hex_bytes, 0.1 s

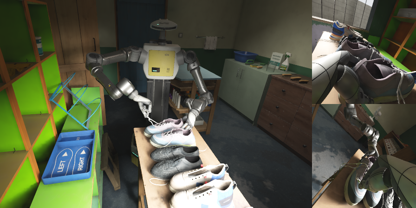R -39 551 985, 11 98 -18, 98 -8 16, 0, tips 18 50 135, 17 59 137, 7 48 68, -11 47 60. L 162 632 971, -77 63 -10, -11 2 99, 66, tips 11 -5 134, 27 -87 136, 8 -88 135, -11 -91 131. Base. Camera 869, 2 43 90, 100 -5 0

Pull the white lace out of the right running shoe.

7CD7B67B37E27FB814FFF80080080080080080080080080080080080080080080080080080081E800800800800800800800800800800800800800800800
